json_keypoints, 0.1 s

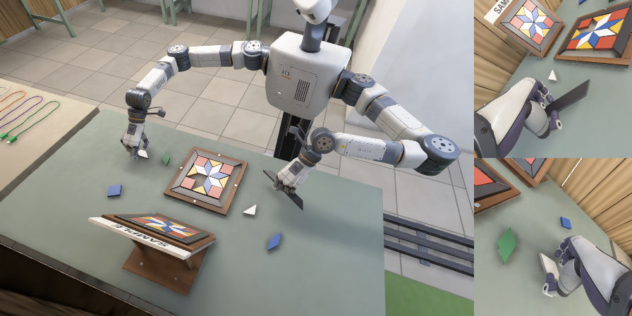R 631 -422 14, 0 0 -100, 97 25 0, 23, tips 16 20 106, 16 73 108, 7 43 74, -10 40 66, -21 39 60. L 489 149 56, 0 0 -100, -93 37 0, 10, tips 17 -29 107, 18 -63 109, 7 -45 63, -10 -42 56, -22 -41 51. Base. Camera 972 234 786, -54 -31 -78, -53 85 3
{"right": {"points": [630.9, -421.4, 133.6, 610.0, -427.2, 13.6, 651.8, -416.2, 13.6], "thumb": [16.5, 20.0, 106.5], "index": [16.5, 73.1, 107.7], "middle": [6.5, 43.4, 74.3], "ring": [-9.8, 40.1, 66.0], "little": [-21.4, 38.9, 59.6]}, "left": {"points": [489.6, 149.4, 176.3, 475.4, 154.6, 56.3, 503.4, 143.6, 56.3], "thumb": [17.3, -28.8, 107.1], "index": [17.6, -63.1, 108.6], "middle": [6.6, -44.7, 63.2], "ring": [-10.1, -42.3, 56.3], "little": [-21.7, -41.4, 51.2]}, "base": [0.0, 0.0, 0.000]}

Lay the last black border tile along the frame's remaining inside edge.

{"right": {"points": [630.9, -421.7, 133.5, 610.1, -427.4, 13.5, 651.7, -416.4, 13.5], "thumb": [16.0, 20.4, 106.1], "index": [16.3, 73.0, 107.7], "middle": [6.5, 43.2, 73.6], "ring": [-9.8, 40.0, 66.1], "little": [-21.2, 38.9, 59.7]}, "left": {"points": [496.5, 131.1, 176.1, 486.5, 132.4, 56.1, 506.2, 129.2, 56.1], "thumb": [17.2, -34.5, 103.4], "index": [18.7, -56.0, 104.8], "middle": [6.6, -44.8, 63.2], "ring": [-10.2, -42.5, 56.0], "little": [-21.3, -40.9, 51.9]}}
